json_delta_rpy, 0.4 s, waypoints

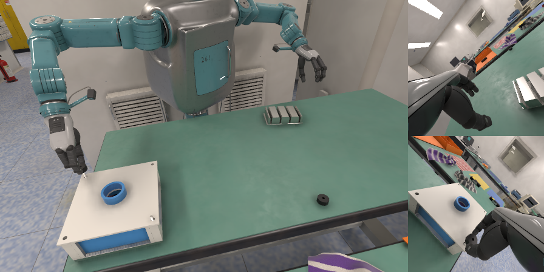R 254 -618 126, 1 0 -100, 89 -46 1, 13, tips 15 27 124, 16 66 125, 6 44 67. L 461 239 132, 32 -11 -94, -88 33 -34, 61, tips 15 -9 125, 21 -85 125, 4 -85 125. Base. Camera 819 -666 503, -62 53 -57, 69 72 -8

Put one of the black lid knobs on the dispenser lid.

{"right": {"position": {"x": 0.0, "y": 0.1, "z": -1.8}, "grip": 0.00, "thumb": {"thumb_x": 0.4, "thumb_y": 3.5, "thumb_z": -0.8}, "index": {"index_x": 0.4, "index_y": -3.6, "index_z": -0.8}, "middle": {"middle_x": 0.0, "middle_y": 0.0, "middle_z": 2.0}}, "left": {"grip": 0.64, "thumb": {"thumb_x": 0.1, "thumb_y": 0.2, "thumb_z": 0.0}, "index": {"index_x": 0.0, "index_y": -0.3, "index_z": -0.2}, "middle": {"middle_x": 0.0, "middle_y": -0.1, "middle_z": 0.0}}, "base": {"forward": 0.0, "left": 0.1, "turn_left": 0.0}}
